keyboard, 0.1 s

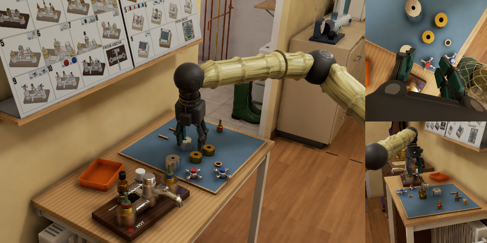R 48 647 1119, 8 98 19, 93 0 -38, 56. Base. Camera 781, 1 46 89, 100 -3 0

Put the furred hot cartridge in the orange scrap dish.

> a11 r8 s19 i2 q6
